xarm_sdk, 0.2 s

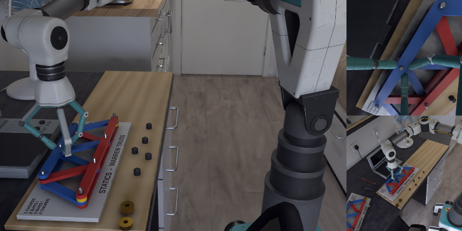R 611 -11 32, 0 0 -100, -97 23 0, 20, tips 0 -21 167, 13 8 167, -12 8 166. Base. Camera 495 778 513, -16 -88 -44, -98 19 0
arm.set_servo_cartesian([610.7, -10.7, 31.7, 179.9, 0.2, -103.5])
arm.set_gripper_position(99)
arm.move_thumb(0.0, -20.7, 166.8)
arm.move_index(12.7, 7.7, 166.8)
arm.move_middle(-11.9, 7.6, 166.4)
base.move(0.0, 0.0, 0.0)

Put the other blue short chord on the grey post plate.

arm.set_servo_cartesian([610.7, -10.4, 27.1, 179.9, 0.2, -103.5])
arm.set_gripper_position(26)
arm.move_thumb(0.0, -15.1, 164.4)
arm.move_index(12.1, 3.0, 165.1)
arm.move_middle(-11.5, 3.0, 164.8)
